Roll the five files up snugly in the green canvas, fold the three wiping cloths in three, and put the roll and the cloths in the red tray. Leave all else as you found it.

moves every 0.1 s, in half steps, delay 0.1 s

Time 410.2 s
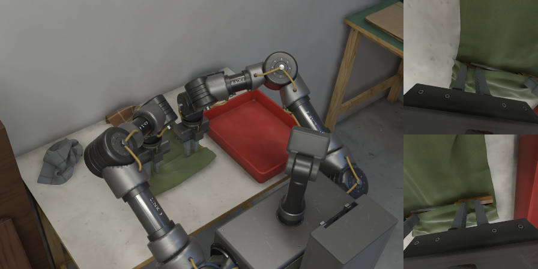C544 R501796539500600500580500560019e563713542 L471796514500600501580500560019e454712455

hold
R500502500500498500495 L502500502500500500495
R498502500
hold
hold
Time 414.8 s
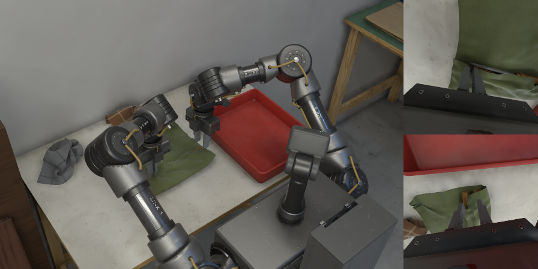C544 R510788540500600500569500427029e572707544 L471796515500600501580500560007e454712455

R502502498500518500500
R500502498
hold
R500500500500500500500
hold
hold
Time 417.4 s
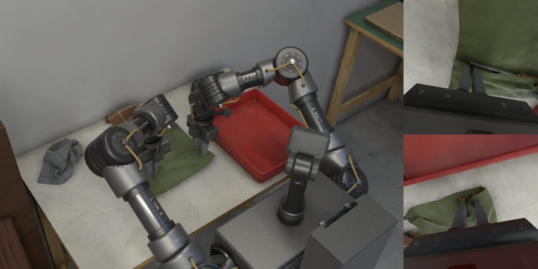C544 R510796540500600500560500420020e571712547 L471796515500600501580500560007e454712455

hold
hold
R500500500500500500495
R500500498
hold
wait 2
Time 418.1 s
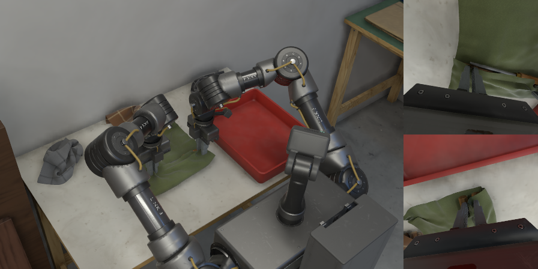C544 R510796540500600500560500420015e572712547 L471796515500600501580500560007e454712455

hold
R500500500500500500495
R500500498
hold
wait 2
R502500500500500500497
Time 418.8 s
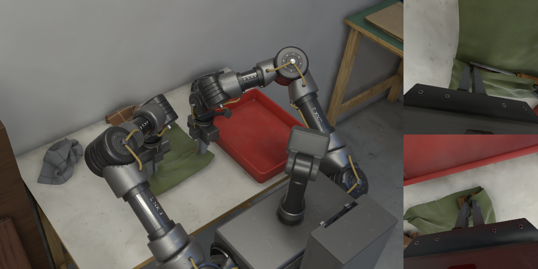C544 R510796540500600500560500420010e572712547 L471796515500600501580500560007e454712455

R502500498
hold
hold
hold
R500500498500500500490
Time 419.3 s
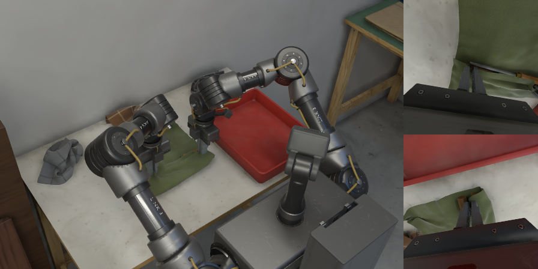C544 R511796539500600500560500420006e572712547 L471796515500600501580500560007e454712455

hold
hold
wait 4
R500494500502500500500 L500494498
R500488498 L502486498502500502500
R503482497505500503500 L503474495505500503500e507478485
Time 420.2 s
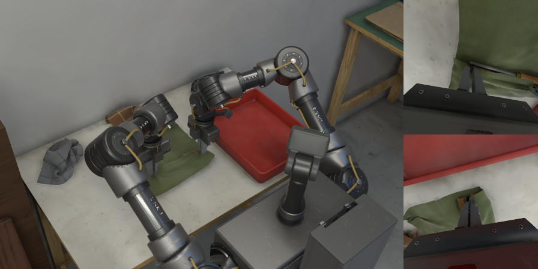C544 R511795539500600501560501420002e572712547 L471795515500600501580500560007e454712455

R503480495507500506500 L506468493507500504500
R504478493507500506500 L509466488507500506500
R504478493507500506500 L511466486507500506500
R506480491507500506500 L512468484507500506500
R507482489509500506500 L514468483509500506500
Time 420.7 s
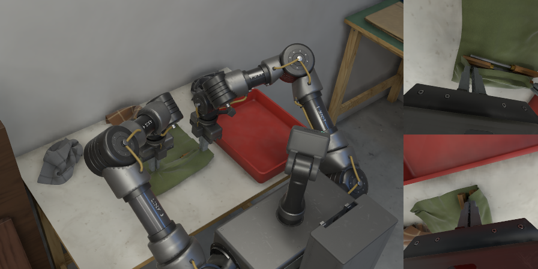C544 R511791538496600506560507420002e575708546 L473788513496600506580500560007e455706450

R509482488509500506500 L515472479509500506500
R509484486509500506500 L518474475509500506500
R512490484508500508500 L521484472509500506500
R512496482508500508500 L523490470508500508500
R513498480508500508500 L523498468508500508500
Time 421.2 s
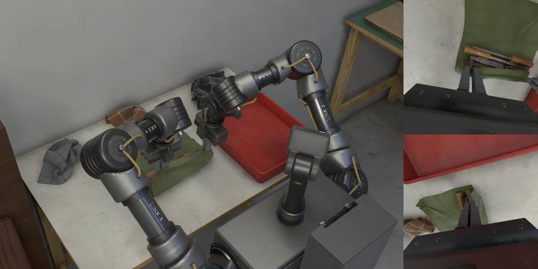C544 R514787534489598514559518421002e578705544 L477782506490598515580499560007e455701443

R513500480509500506500 L523498468509500506500
R515502481509500506500 L523500468509500506500
R513502480509500506500 L523500468507500506500e508484483
R515504481 L523504470505500505500e511484486
R515506481503500503500 L523506470503500503500
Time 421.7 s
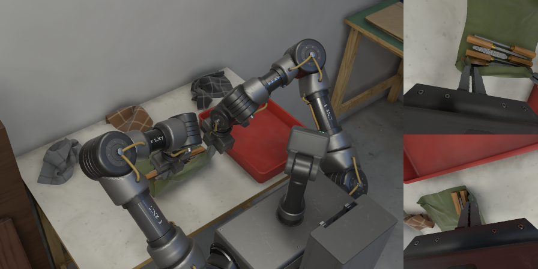C544 R517787529484596521558527423002e580702543 L483781498484596522580500560007e456698438

R512510482503500503500 L521514472503500503500
R510514482503500503500e496494491 L518520475
R510516482504500501500 L517526477502500500500
R511518486 L517528477
R509520486 L517530479
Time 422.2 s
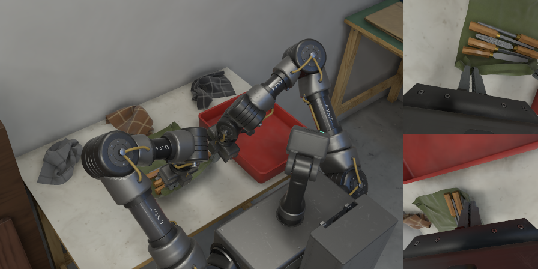C544 R520790525482595525557531424002e580701541 L488786492482595525580500560007e457697438

R509520488 L515530481
R508518490498500500500 L512528484498500500500
R508518490496500499500 L511526486496500499500
R506514493497500497500 L508522490497500497500
R503512495497500497500 L506516493497500497500
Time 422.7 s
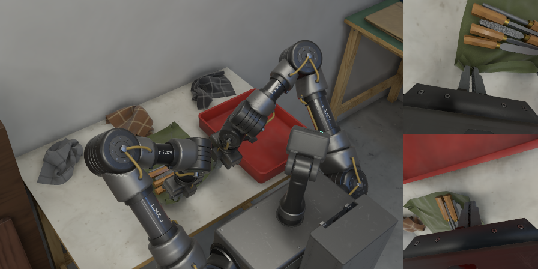C544 R523795522482596523558529424002e578703542 L492793488482596523580500560007e457699442

L501508496
hold
hold
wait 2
R505500497 L500500498
R508500494 L503502497498500500500
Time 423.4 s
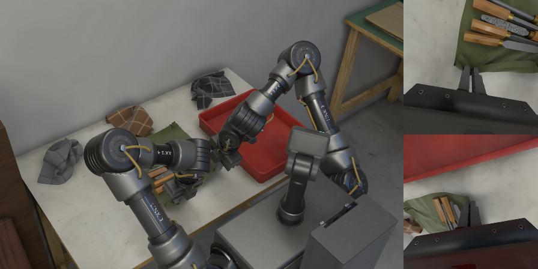C544 R523796521484596522558527423002e577704543 L492795487483596522580500561007e457700443

R510500490498500498500 L503502497
R511502486497500497500 L503504495497502497500
R514502483495500497500 L504504493497502497500
R514502483 L504502493497500497500
R517500481497500497500 L504502493497500497500
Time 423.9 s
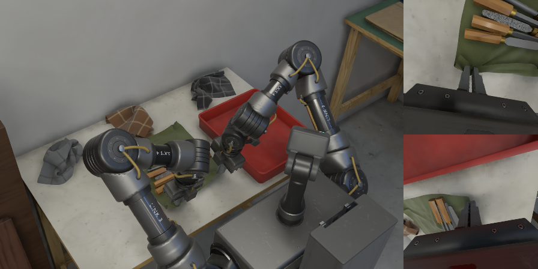C544 R526796518485597520558525423002e577704543 L493796486485597520580500560007e456700443

R517500481497500497500 L504500491495500497500
R515500481495500497500 L505500489495500497500
R515500481495500497500 L507500489497500497500
R515500481495500497500 L507500489497500497500
R515498481497500495500 L507500489495500497500
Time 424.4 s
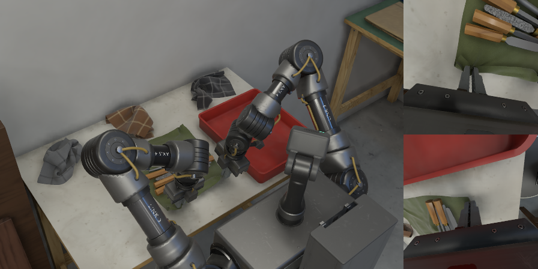C544 R530797514487598516559520422002e578703542 L494796483487598517580500560007e455701442

R512496484497500497500 L504496491
R509494488 L504494493
R505488495500500500500 L500488498e505488487
R500484500504500501500 L500484502502500500500
R498484502 L497484503503500503500
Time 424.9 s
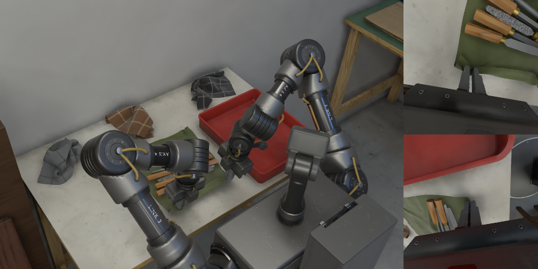C544 R532795511489598515559519422002e579702542 L495794482488598515580500560007e455700441

R498490502503500503500 L498490502
Re505490495 L498494502502500500500
R500498502 L500498502
hold
hold
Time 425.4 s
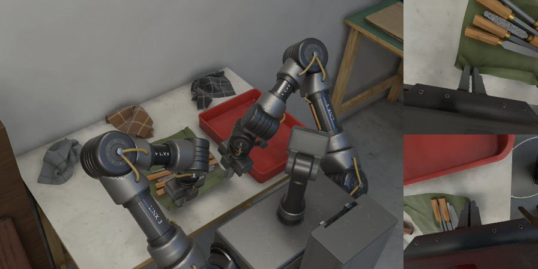C544 R531793511487598517559521422002e580699540 L494792482488598517580500560007e456698439

hold
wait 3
R502500498500500500514 L498500498500500500511
R503500497500500500530 L497498497500500500525
R503496497 L497496497
R503492497500500500513 L497492497500498500500
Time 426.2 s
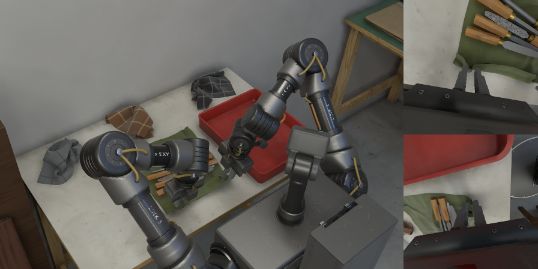C544 R532793511487598517559521422021e580699540 L494792482488598517580500560024e455698439

R502486498498500500500 L497486497500494498500
R502480500497500497504 L498480500499488496500
R499468504495500495500 L496470501497478493500
R498462508493500494503 L493464505496472491500
R498464510493500494500 L491466504496466491505
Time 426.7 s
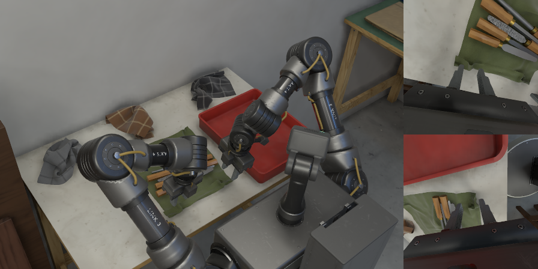C544 R532789511489598515559518422038e583698540 L493788482489598515575498567032e455697435

R499472512493500496503 L489474504496464491500
R497484514495500497500 L488484506498462491500
R495490515495500497500 L487490505497462493496
R493494515497500495500 L485494505497462493500
R494496517497500495504 L482496506497462493500e495502495
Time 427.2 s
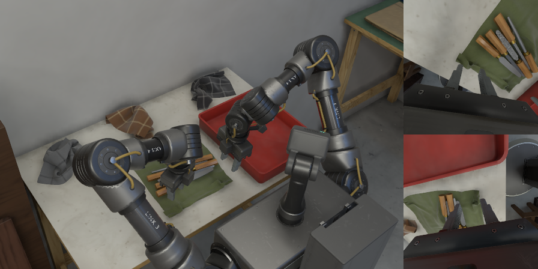C544 R531782514493599509560512421044e588698541 L490782483493599510550495587037e453697432

R492496517497500497500 L482496506499462494500
R490496518497500497500 L482494506499462496500
R489496520497500497500 L482496508499462496500
R489496520497500497504 L481498510497460495500
R487498520 L481498510499462496500
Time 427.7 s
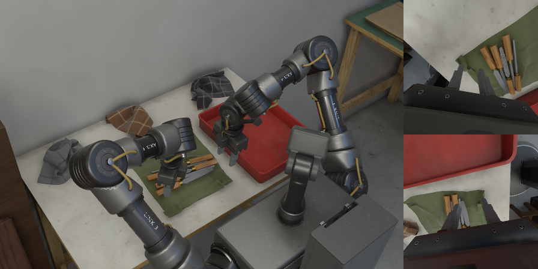C544 R529781518496600506560507420048e587699542 L486781485495600506518495598033e451698431

R487498522498500498503 L483498511499462496500
R487498522497502497500 L485498513499462496500
R485500521497500497504 L484500517498462498500
R482502525e492502498 L485500519498462498500
R480502526498500500505e489502495 L487502522498460498500
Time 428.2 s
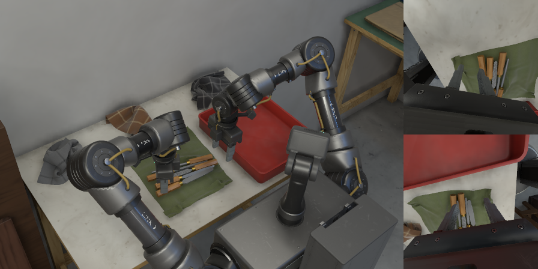C544 R526781523498600503560504420059e586700543 L482781488498600504487496599033e449700433

R478504526498500500500 L487504524498460498500
R475506527498500498504 L488508528498462498500e507504522
R475508529498500498500 L489508530498466498500e514496520
R478508526 L490508526498468498500e519492517
R483508521498500500500 L493506521498474498500e513496513
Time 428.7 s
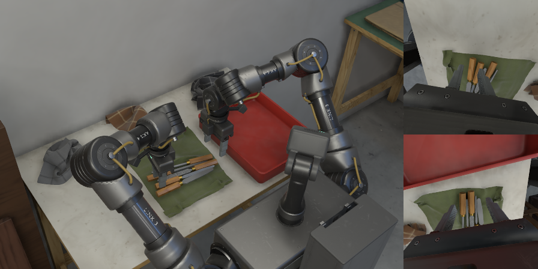C544 R520782531500600501560501420068e581702543 L478782495499600501452499587033e451701438

R486504515 L495504515500482500500
R492502508 L498502508500492500500
R498502502500500500505
L500500500500500500500
hold
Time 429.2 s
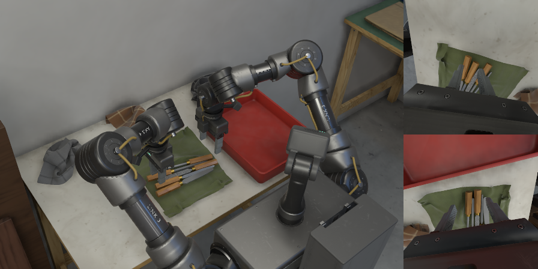C544 R517783534500600500560500420068e579703543 L477783498500600500440500580033e453701440

R500500500502500500497
hold
R500498500
hold
hold
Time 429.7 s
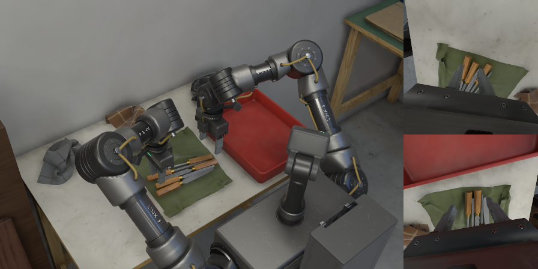C544 R517783534500600500560500420070e579703543 L477783498500600500440500580033e453701440

hold
R505504495500506500492 L499508496500502500500
R512508492500510500474 L498516489500506500503
R519516488498516500500 L498528483500508500500
R524524485498518500481 L498538481500510500497
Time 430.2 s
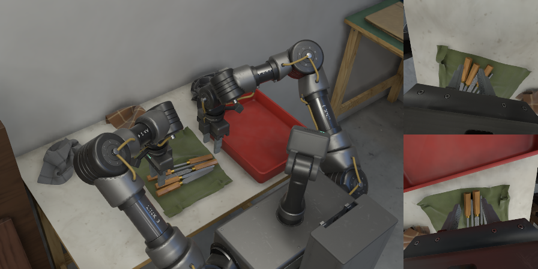C544 R518784533500600500558500418048e579703544 L477785497500600500441500581033e452702440

R526534483500520500500 L497546485500508500500
R524538485500518500500 L498548491
R514542491500512500500 L499546496
R507542497 L500542498
R500532502 L506528493500498500500
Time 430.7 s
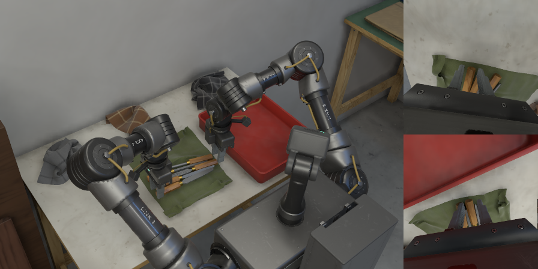C544 R523793530500600500544500410029e581708549 L476797494500600500446500584030e447708441

R499520504 L511512488500496500500
R498512502 L512502492500496500500
R500510502 L513500499
R500514502 L511502507
R500516502 L510502510
